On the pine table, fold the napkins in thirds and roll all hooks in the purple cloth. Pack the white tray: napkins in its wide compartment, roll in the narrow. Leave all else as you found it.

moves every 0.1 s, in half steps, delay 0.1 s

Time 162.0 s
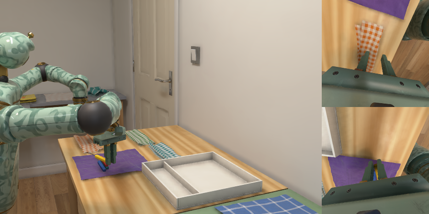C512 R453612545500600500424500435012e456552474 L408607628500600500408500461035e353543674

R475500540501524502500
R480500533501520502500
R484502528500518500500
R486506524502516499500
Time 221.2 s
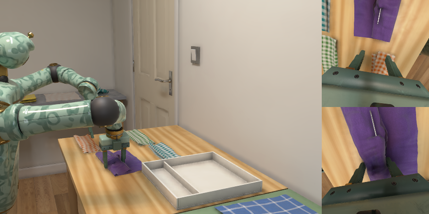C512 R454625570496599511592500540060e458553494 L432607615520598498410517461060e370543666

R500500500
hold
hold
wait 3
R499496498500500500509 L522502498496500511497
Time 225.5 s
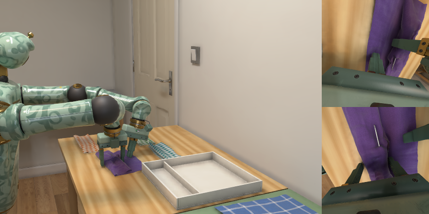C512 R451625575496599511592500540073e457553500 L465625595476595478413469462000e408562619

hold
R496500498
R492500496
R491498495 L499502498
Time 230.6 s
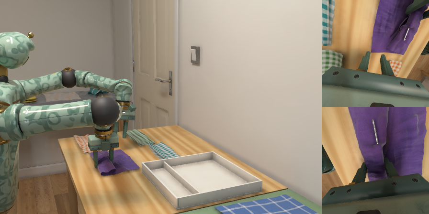C512 R443626570495599511592500539048e458553496 L453610616491598485409486461030e391547650

hold
hold
R500500500499500498495 L500500500
hold
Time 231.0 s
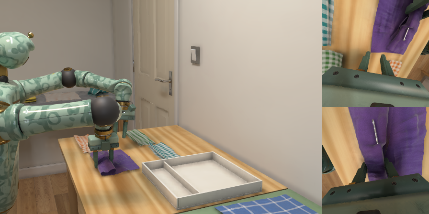C512 R443626570496599510592500539047e458553496 L453610616491598485409486460030e391547650

R500500500500500500500
hold
R499500498500500500495
hold
R499500498500500500504
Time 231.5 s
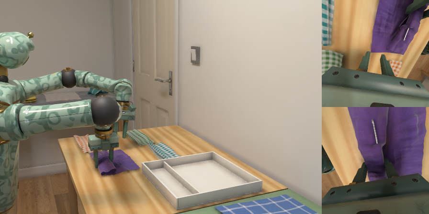C512 R443626570496599510592500539046e458553496 L453610616491598485409486460030e391547650

hold
hold
hold
hold
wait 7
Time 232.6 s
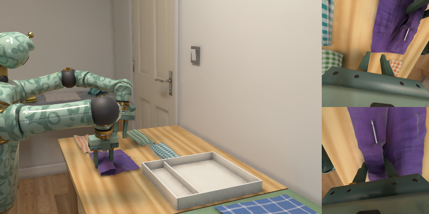C512 R443626570495599510592500539046e458553496 L453610616491598485409486460030e391547650

hold
hold
hold
hold
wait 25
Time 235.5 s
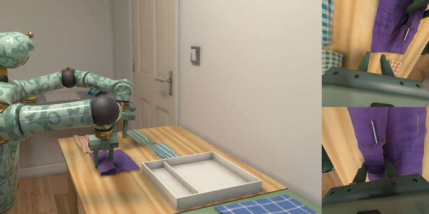C512 R443626570495599510592500539046e458553496 L453610616491598485409486460030e391547650

hold
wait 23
R500498500496500505500 L487494510504500492505
R501494502494500512500 L476488521506500485509
R501492502492500516500 L471486525507500482500
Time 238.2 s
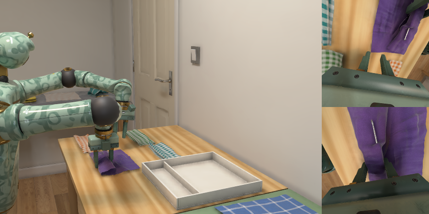C512 R444626570493599508592503539046e458553497 L451610618495599487409490460039e387546654

R501492502493500518500 L472486522508500484505
R503492500493500518500 L472488516508500484500
R503492500492500516500 L473488514508500484503
R501490502492500516500 L473492511507500482500
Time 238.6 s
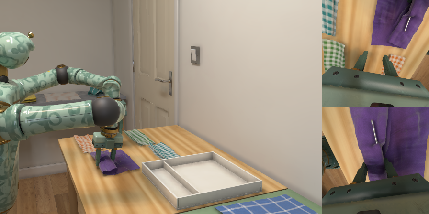C512 R444624570480598504591517539046e458554499 L446607622507599492408504460047e378544662

R501490502493500518500 L475492507507500482503
R503490500492500519500 L476494501508500484500
R503492500492500519500 L478496497508500484500
R501492502492500519500 L477498493508500481500
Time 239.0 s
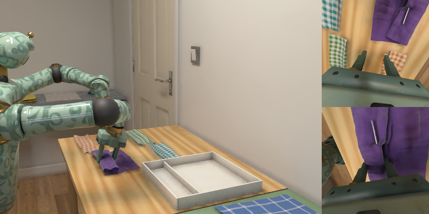C512 R445622570467594498587531538046e457555502 L440606623520598498410518461050e370543666

R503490500490500520500 L474498490508500481505
R502488499489500521500 L473498485510500480500
R503488500488500524500 L472500484510500480500
R504488499488500524500 L471502479508500478500
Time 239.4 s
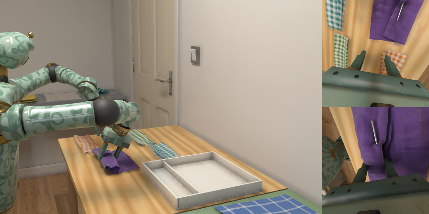C512 R445620571453588492581547535046e456556508 L435606621535594504414534462055e365543669

R504488499488500524500 L471502479508500478503
R503488500488498524500 L472500476510500480500
R503488500490498523500 L473498475510500480500
R503490500490500520500 L476498476508500481500
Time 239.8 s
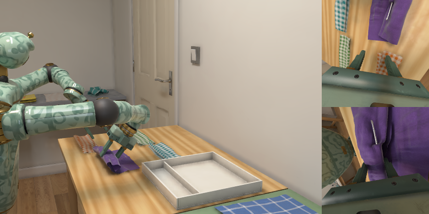C512 R446618571438577485571563531046e454558516 L429606616549587510420549465058e364543669

R501492502492500516500 L482500476507502482500
R500494500494500512500 L488500479506500485500
R500494500496500508500 L494500479505500491500
L500500474504500492500
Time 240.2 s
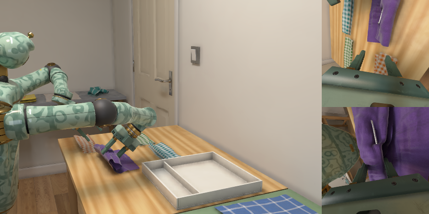C512 R447616571430569481564572527046e452560521 L426606612559579514427560468058e368543667

L504500472502500493500
L506500465504500495500
L510500457504500495500
L515500451
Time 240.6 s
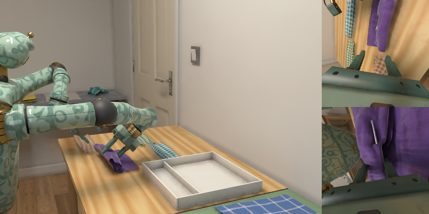C512 R447616571429568481563573527046e452560521 L427607605563576516430564470058e377541661

L514498453500500497500
L510498470
hold
hold
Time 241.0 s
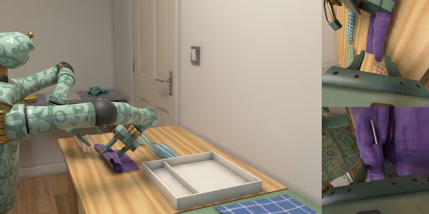C512 R447616571429568481563573527046e452560521 L430607597564575517431566470058e384541655

hold
hold
hold
hold
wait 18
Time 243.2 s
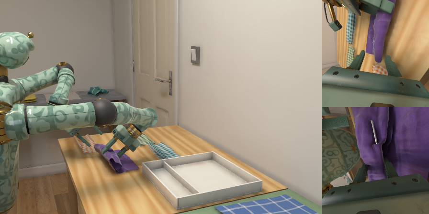C512 R447616571429568481563573527046e452560521 L430607597564575516431566470058e384541655

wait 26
L499498496
L510500477
L520500457
L524500449
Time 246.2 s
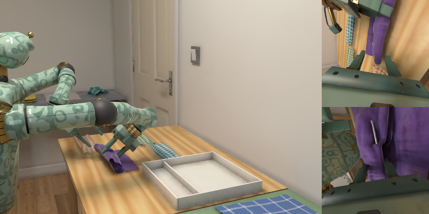C512 R447616571429568481563573527046e452560521 L432607593564575516431566470058e388541651

L523502452e538494451
L521502458e530486451
L519502465e523480457
L516504472
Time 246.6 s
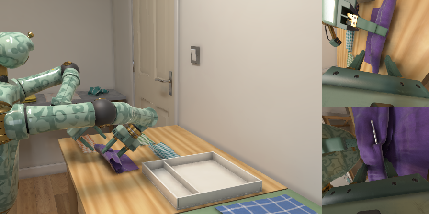C512 R447616571429568481563573527046e452560521 L437607584564575517431566470058e395539641

L515504481
L515510491
L516516498
L521524501
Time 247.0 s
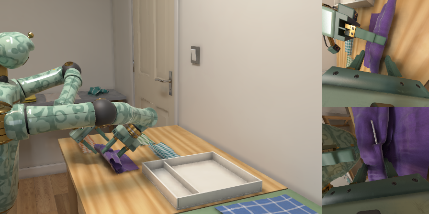C512 R447616571429568481563573527046e452560521 L441610582564575517431565470058e397540638

L525528503
L525530506
L522528506
L516522505
